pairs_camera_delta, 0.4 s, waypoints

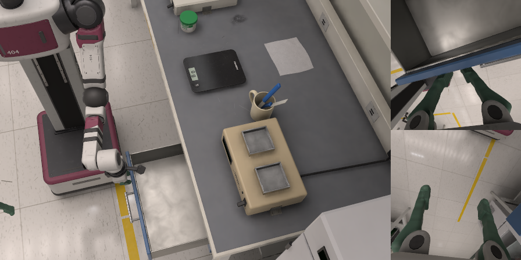R -632 264 1320, -4 48 88, 96 -21 16, 100. L -253 175 1552, 10 38 92, 18 90 -39, 15. Camera 1530, 4 -47 -88

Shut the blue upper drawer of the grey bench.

R: position x=+1 y=+1 z=+0 rotation rx=+0.1 ry=+0.0 rz=+0.3 | L: position x=+95 y=-17 z=+24 rotation rx=-0.4 ry=+16.3 rz=-3.2 grip=+1
